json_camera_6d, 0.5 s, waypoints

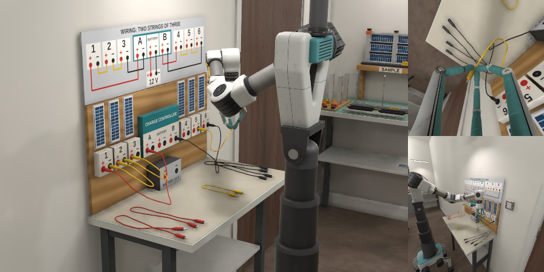R 116 -40 2474, 2 94 34, -92 -11 38, 5, tips 0 -11 199, 5 3 198, -6 7 199. Base. Camera 1631, 0 -96 -27
{"arm": {"position": [0.116, -0.040, 2.474], "rotation": [-0.391, 0.319, -0.864, -0.920, -0.110, 0.376], "gripper": 0.005, "thumb": [0.000, -0.011, 0.199], "index": [0.005, 0.003, 0.198], "middle": [-0.006, 0.007, 0.199]}, "base": [0.000, 0.000, 0.000]}

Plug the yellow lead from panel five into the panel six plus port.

{"arm": {"position": [0.087, -0.059, 2.508], "rotation": [0.402, 0.350, -0.846, -0.914, 0.102, -0.392], "gripper": 0.000, "thumb": [0.000, -0.005, 0.197], "index": [0.003, 0.001, 0.197], "middle": [-0.002, 0.001, 0.197]}, "base": [0.000, 0.000, 0.000]}
